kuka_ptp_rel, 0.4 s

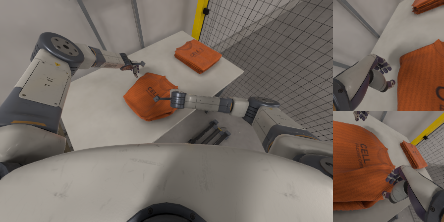R joints 51 27 -87 106 14 -80 86, 495 -38 898, 3 0 -100, 100 -2 3, 30, tips 15 24 124, 21 69 125, 4 70 125, -13 70 122, -28 72 109. L joints 88 17 -144 53 81 -16 62, 740 224 897, 2 0 -100, -100 3 -2, 30, tips 15 -24 124, 21 -69 126, 4 -69 125, -12 -70 121, -28 -72 109. Torso joints 823. Base. Head 0 63. Camera 111 3 1514, 45 0 -89, 0 -100 0

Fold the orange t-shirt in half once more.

R: PTP_REL {A1 0.02, A2 -0.66, A3 -0.19, A4 0.40, A5 -0.39, A6 -1.20, A7 0.28}
R: GRIP(30.7)
L: PTP_REL {A1 0.75, A2 0.78, A3 -0.61, A4 1.55, A5 -2.20, A6 0.67, A7 2.51}
L: GRIP(30.3)
SET_base({forward 43.7, left -55.3, turn_left 0.01})
